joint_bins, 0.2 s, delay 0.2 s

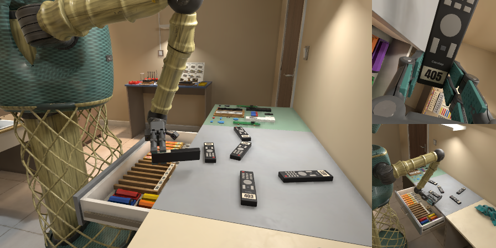R joints 102 8 18 126 -105 -97 107, 490 -337 879, 22 -93 -29, 7 -29 96, 43. Torso joints 757. Base. Camera 659 -1016 1214, -10 94 -31, 99 10 -1

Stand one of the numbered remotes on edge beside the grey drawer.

121 115 118 118 137 134 131 79 125 128 128 128
